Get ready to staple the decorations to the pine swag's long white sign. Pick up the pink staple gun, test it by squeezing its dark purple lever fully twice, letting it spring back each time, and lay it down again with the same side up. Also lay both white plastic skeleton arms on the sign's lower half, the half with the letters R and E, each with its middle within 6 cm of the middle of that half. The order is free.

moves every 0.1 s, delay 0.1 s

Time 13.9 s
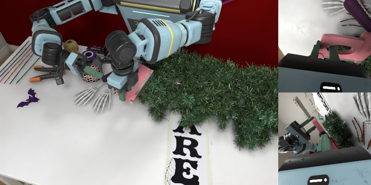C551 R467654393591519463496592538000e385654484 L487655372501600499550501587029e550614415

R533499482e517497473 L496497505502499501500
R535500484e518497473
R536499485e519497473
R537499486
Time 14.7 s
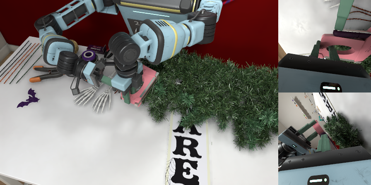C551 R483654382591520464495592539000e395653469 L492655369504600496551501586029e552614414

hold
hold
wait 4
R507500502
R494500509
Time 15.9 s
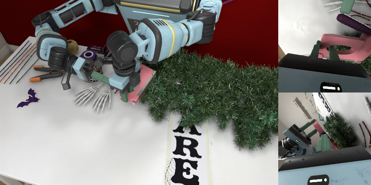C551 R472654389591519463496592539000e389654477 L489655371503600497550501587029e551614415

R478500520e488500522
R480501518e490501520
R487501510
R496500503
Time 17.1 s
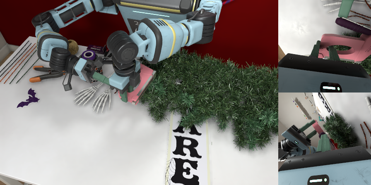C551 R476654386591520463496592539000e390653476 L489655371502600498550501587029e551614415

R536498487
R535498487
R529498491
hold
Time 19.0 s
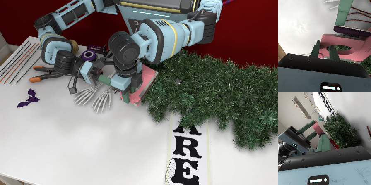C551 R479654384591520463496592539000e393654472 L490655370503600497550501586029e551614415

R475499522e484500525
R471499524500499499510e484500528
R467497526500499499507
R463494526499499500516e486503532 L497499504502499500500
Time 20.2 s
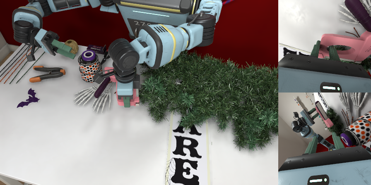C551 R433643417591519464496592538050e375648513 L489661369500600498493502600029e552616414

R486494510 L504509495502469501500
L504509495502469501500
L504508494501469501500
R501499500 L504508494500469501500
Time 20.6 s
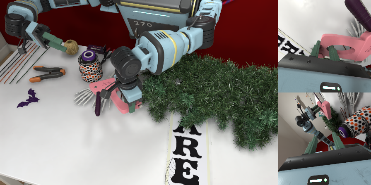C551 R426640422591519464496592538050e375646518 L491666366501600498448502585029e552618413

L504508495500469502500e504501498
L504508494501469502500e502501500
L504508494501469502500
R500500501 L504510494500469502500
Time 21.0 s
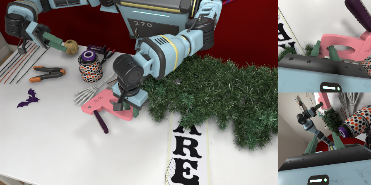C551 R426640422591519464496592538050e375646517 L492670363501600498415502552029e552619413

L503515495500470502500
L503521496500473502500
L501528498500480502500
L500531499499487502500
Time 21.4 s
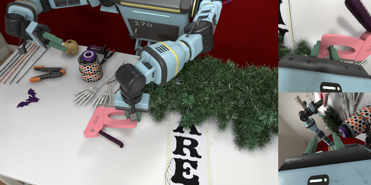C551 R426640422591519464496592538050e375646517 L494677361502600499400502509029e552623412

L499525500499494502500
L500515499
L499505499
L500502500
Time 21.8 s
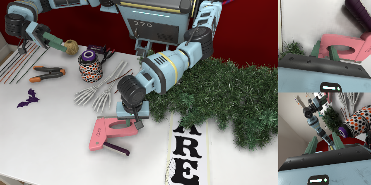C551 R426640422591519464496592538050e375646517 L494688361500600499400500497029e553628411

hold
hold
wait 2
L500500500499500499517
hold
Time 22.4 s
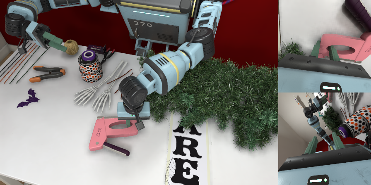C551 R426640422591519464496592538050e375646517 L494689361499600499400499497029e554628410

hold
hold
hold
L499502500
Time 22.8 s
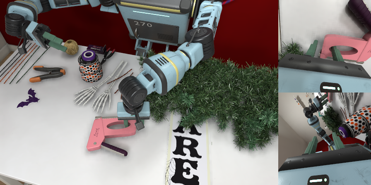C551 R426640422591519464496592538050e375646517 L494689361500600499400500497046e553629411

L498504499
L497505499
L497507499
L497504499
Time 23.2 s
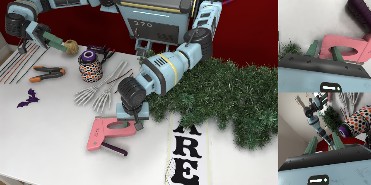C551 R426640422591519464496592538050e375646517 L493690361500600499400500497046e552629411

L498504500
hold
hold
L498489500
L498472500
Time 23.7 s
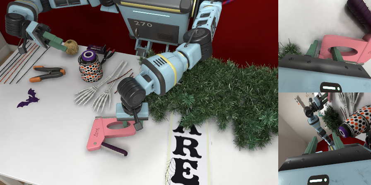C551 R427640422591519464495592538050e375646517 L493690361500600498400500497045e552630411

L499457499
L501453502500501499496
L500455511501504500500
L500460521501508500488
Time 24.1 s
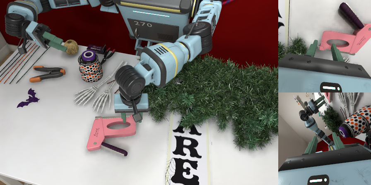C551 R426640422591519464496592538050e375646517 L493675361500600498400500498045e551622413

L501473534500513500500
L502486544500516500491
L502497550501518500500e528484498
L501502552502519499494e522488500
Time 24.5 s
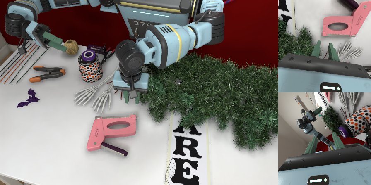C551 R426640422591519464496592538050e375646517 L493663374500600498401500515024e561612412

L500505552502518499500e515492500
L498507552501517500496e512495500
L497509552501515500500e507495501
L496511552501513500500
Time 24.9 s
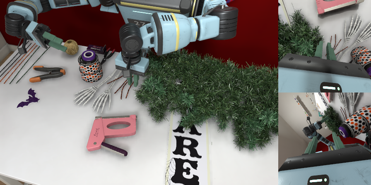C551 R426640422591519464496592538050e375646517 L493664397500600499409501541014e568608412

L494514550501510500500
L493517549501508500500
L492518549501506500500
L492518548501505500500
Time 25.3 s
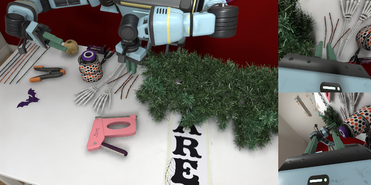C551 R426640422591519464496592538050e375646517 L490670418500600499416501555014e567607413

L493516542501505500500
L495513533500504500500
L497507519500502500500
L499503507
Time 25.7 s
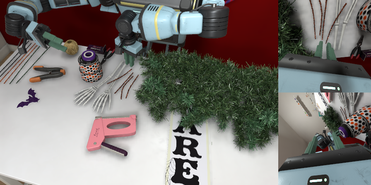C551 R426640422591519464496592538050e375646517 L487677436500600499420501560014e560608414

hold
hold
hold
L497511499501503500500
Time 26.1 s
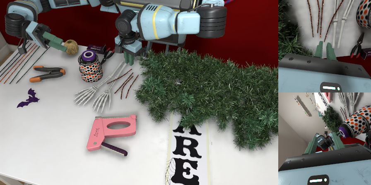C551 R426640422591519464496592538050e375646517 L487678438500600500421501561014e559608414

L496522498501505500500
L497526498500504501500e493512498
L498523499500502501500e497508498
L500517501
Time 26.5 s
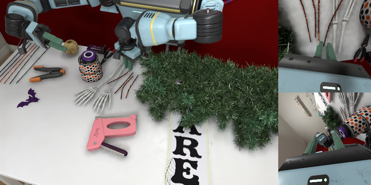C551 R426640422591519464496592538050e375646517 L486686437500600500424500565014e557612413

L500512500
L500506500
hold
hold
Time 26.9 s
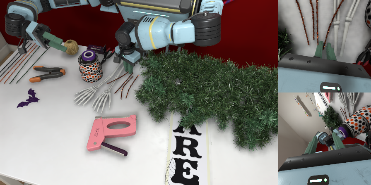C551 R426640422591519464496592538050e375646517 L486691437500600500424500565014e556615413

L500501500500500500486
hold
hold
hold
L500501502500499500500
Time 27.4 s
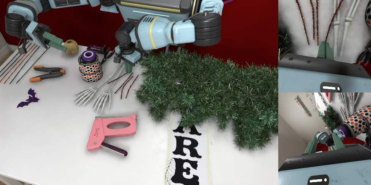C551 R426640422591519464496592538050e375646517 L486691437500600500424500565003e556615413

L501500504500497500500
L503500507500495500500
L503500507500494500500
L503500506500495500500
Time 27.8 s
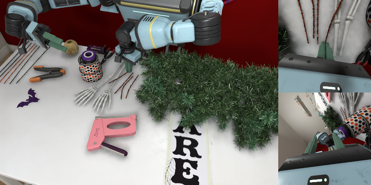C551 R426640422591519464496592538050e375646517 L486691439500600500421500562003e556614413

L503500505500495500500
L503500504500494500500
L502500503500494500500
L502500502500495500500
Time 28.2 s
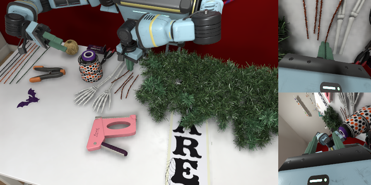C551 R426640422591519464496592538050e375646517 L488691441500600500417500555003e556613413

L502500501500495500500
L502500500500495500500
L502500500500495500500
L502500501500495500500
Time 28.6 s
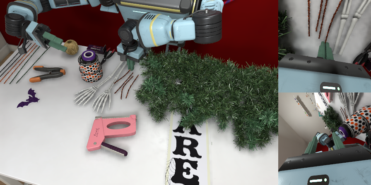C551 R426640422591519464496592538050e375646517 L489691442500600500413500549003e557613413

L502500501500494500500
hold
L501500500500498500500
hold
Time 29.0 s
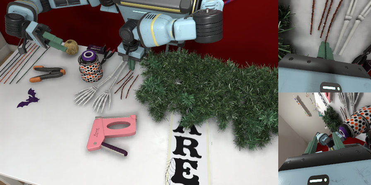C551 R426640422591519464496592538050e375646517 L489691442500600500409500542003e557612413

hold
hold
L500499500500500500511
hold
L500500500
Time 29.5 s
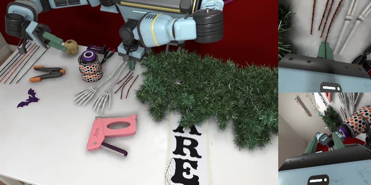C551 R426640422591519464496592538050e375646517 L489691442500600500409500541007e557612413

hold
hold
hold
L500486500
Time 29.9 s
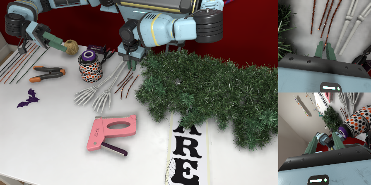C551 R426640422591519464496592538050e375646517 L489691442500600500409500541014e557612413

L499473500
L497466497
L494467492500500499504
L485479479500499499500
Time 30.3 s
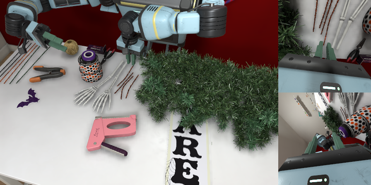C551 R426640422591519464496592538050e375646517 L489679441500600500409500541014e559608414

L477493467500497500507
L472501460500497500500
L471502459500497500503e480510503
L471502460500497500500
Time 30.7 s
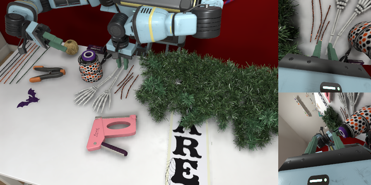C551 R426640422591519464496592538050e375646517 L479676427500600501408500538025e555609415

L472502462500497500500
L476502467499497500500
L482502474
L490501486499499501500
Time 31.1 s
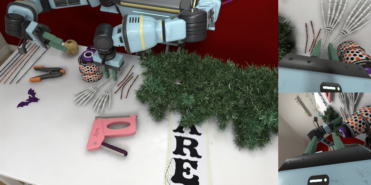C551 R426640422591519464496592538050e375646517 L468676412501600501406501534025e545614417

L497500496499499501503
hold
L500500500500500500500
hold
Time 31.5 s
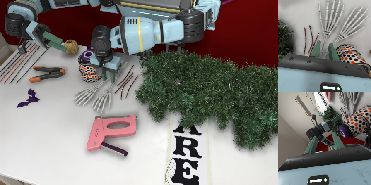C551 R426640422591519464496592538050e375646517 L466676410500600500406500533028e543615418

hold
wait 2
L499512499500501500500
L498523499
L499526499500501500500
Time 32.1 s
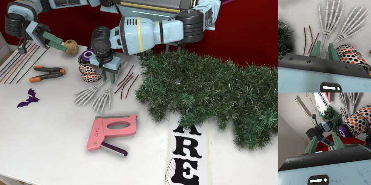C551 R426640422591519464496592538050e375646517 L466678409500600500406500534028e543616418

L500521499
L500518500
L500515500
L500510500
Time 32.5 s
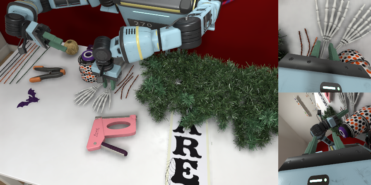C551 R426640422591519464496592538050e375646517 L466688409500600500406500535028e542622417

hold
hold
hold
L500500500500500500473
hold
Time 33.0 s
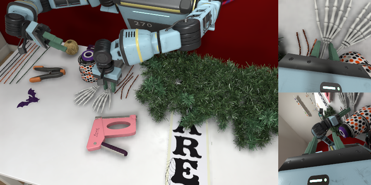C551 R426640422591519464496592538050e375646517 L466690409500600500406500535028e542623416

hold
hold
hold
hold
L500493500
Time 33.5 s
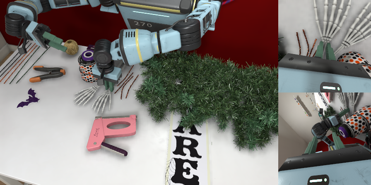C551 R426640422591519464496592538050e375646517 L466690409500600500406500535011e542623416

L500482500
L502471495
L506464487500499500500
L511461479500498500500
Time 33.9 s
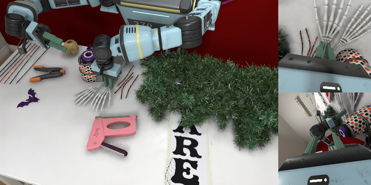C551 R426640422591519464496592538050e375646517 L466684408500600500406500535011e543620417

L515461474500497500500
L518462471500496500500
L521465469500494500500
L526473468500490500500
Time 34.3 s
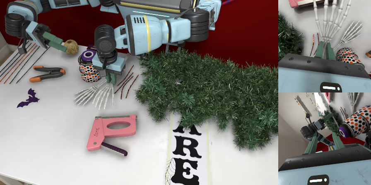C551 R426640422591519464496592538050e375646517 L472667398500600500405500531011e547613416

L531483469500486499500
L534493472500484499500e524492495
L534499475500483500500
L534501476499482500500
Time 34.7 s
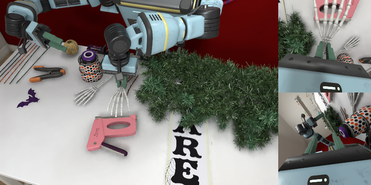C551 R426640422591519464496592538050e375646517 L485659385500600500401500512011e556609415

L533502476499482499500
L533502477500483499500
L533502477500483500500
L533502476500482500500
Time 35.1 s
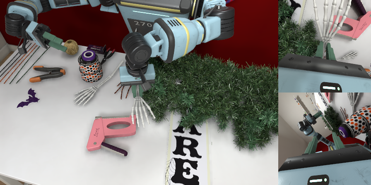C551 R426640422591519464496592538050e375646517 L499659375500600500401500486011e567609412

L533501476500482500500
L533502477500483499500
L534502477499483499500
L534502477499482500500
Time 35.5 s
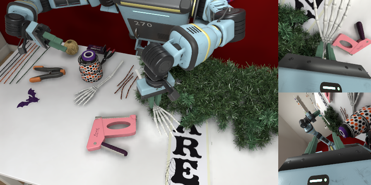C551 R426640422591519464496592538050e375646517 L514660364500600500408500460011e575610411

L534501476500482500500
L533502476500483500500
L532502476500483500500
L533503477500482499500
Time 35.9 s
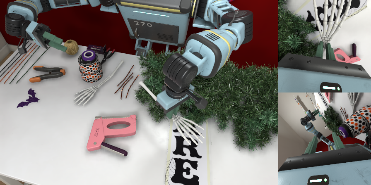C551 R426640422591519464496592538050e375646517 L528661354500600500422500438011e581611410

L534505477500482499500
L531512478499484500500
L528523480499486500500
L523533484500489499500
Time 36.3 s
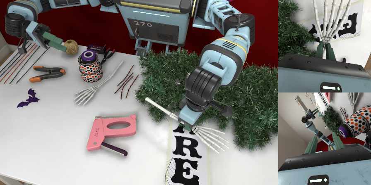C551 R426640422591519464496592538050e375646517 L542663344500600500440500420011e584615409

L518539488500492500500
L512538492499494500500
L509534495499496500500
R500500500 L505528497
